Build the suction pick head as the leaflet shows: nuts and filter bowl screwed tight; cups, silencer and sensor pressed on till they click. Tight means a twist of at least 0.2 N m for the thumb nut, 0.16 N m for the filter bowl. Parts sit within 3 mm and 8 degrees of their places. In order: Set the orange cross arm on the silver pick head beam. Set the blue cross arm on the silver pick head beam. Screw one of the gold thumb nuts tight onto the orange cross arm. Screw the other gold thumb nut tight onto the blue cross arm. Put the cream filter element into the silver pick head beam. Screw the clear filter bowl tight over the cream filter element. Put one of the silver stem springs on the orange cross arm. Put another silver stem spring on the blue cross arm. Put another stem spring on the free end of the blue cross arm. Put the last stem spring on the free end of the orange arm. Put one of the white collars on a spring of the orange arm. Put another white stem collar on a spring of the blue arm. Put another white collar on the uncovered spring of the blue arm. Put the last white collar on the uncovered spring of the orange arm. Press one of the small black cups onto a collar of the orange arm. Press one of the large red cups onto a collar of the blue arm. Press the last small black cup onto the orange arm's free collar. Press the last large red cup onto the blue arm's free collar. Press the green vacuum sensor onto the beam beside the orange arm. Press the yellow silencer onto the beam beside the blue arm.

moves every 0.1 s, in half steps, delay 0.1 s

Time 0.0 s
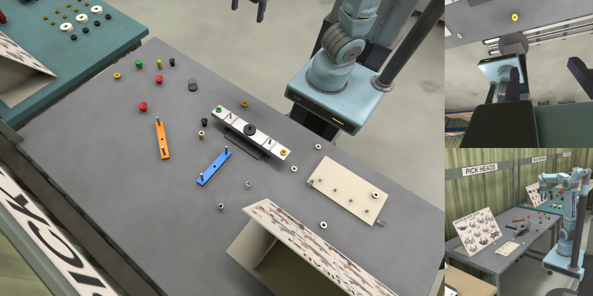C560 R525616413500600500422500563072e599561446

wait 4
B500499500
B500492500
B500479500
B500465500
B500454500
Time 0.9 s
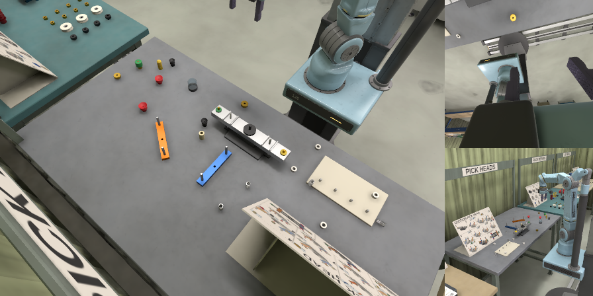C560 R520616416499600500422500563072e592561451

B500446500
B500441500
B500441500
B500444500
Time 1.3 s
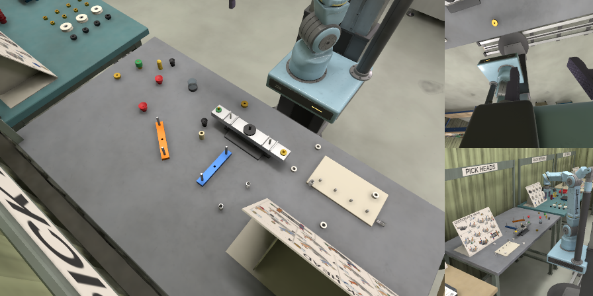C560 R502616432500600500422500563072e573561467

B500453500
B500463500
B500475500
B500489500
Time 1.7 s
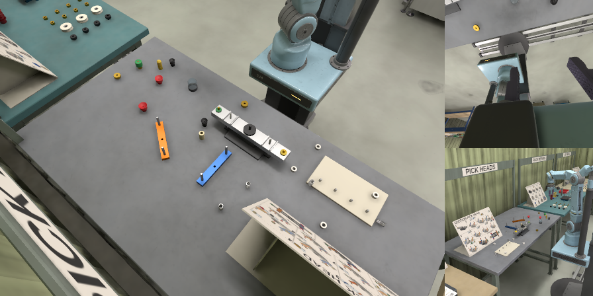C560 R486616444500600499422500563072e559561478

hold
hold
hold
hold
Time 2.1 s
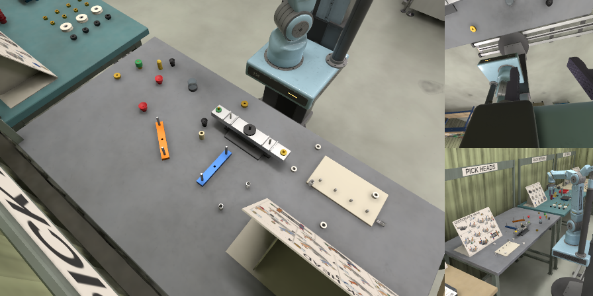C560 R485616445500600500422500563072e559561478

hold
R494512487500494500500
R490528469500488500500
R481546448500482500500
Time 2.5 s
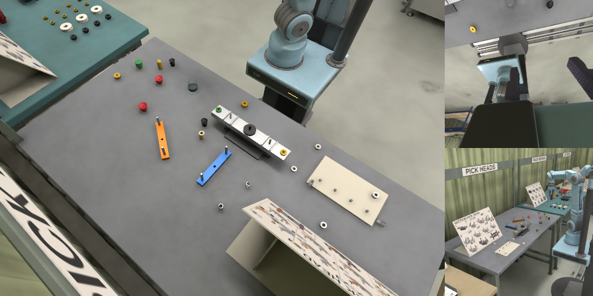C560 R484619442500600500420500559072e557561477

R478558436500478500500
R475564431500476500500
R474564429500474500464
R474564427500474500500
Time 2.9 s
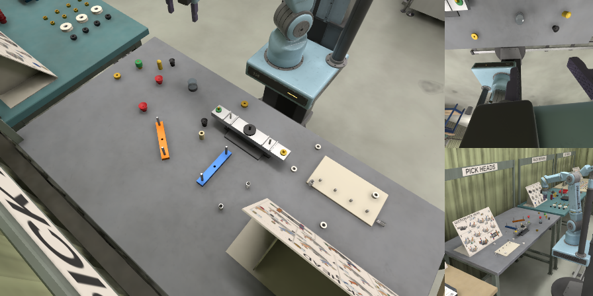C560 R479632427500600500410500544071e545564470

R474566427500474500500
R474566427498474500500
R472564429498474502500
R472564429500474502500
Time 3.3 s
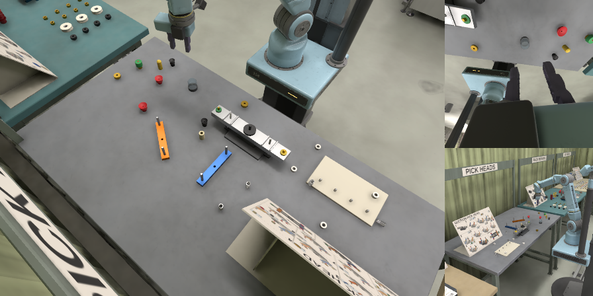C560 R473646411500600500403500525036e531569461

R474564429500474500500
R472564429498474500500
R471564429498474500500
R472564429500474500500
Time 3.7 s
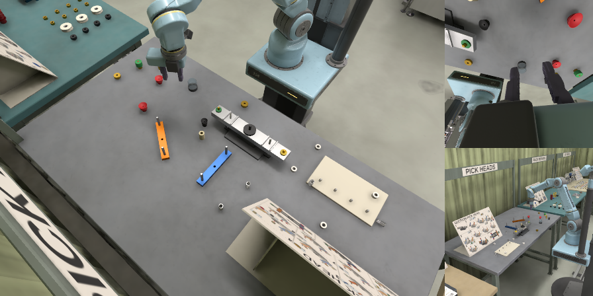C560 R467660396500600500400500506036e519578450

R472568427500474502500
R471568429500474502500
R472566429498474500500
R473568433498476500500
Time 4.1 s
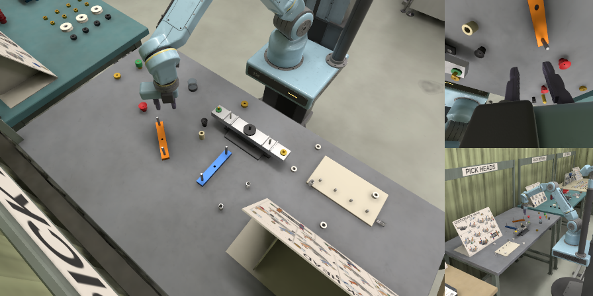C560 R461675380500600500401501486036e508592438

R476566439500478502500
R480554452500482502500
R486538468498488500500
R492516487
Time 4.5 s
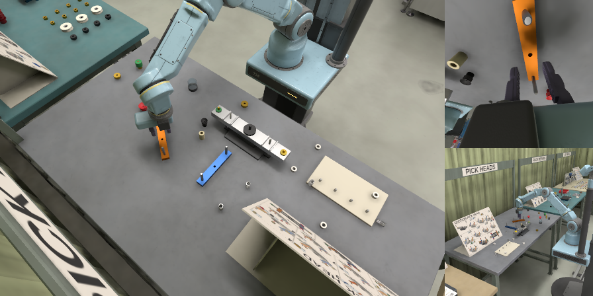C560 R457687369500600500404500473036e502604429

hold
hold
hold
R498514498500502500500
R496528497500504500500
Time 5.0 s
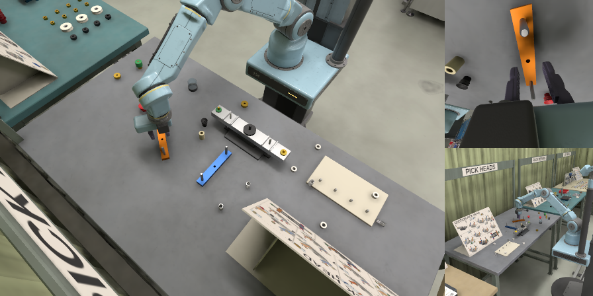C560 R457687369500600499404500473036e501605428

R496530497502504500500
R496522499
R498512500
hold
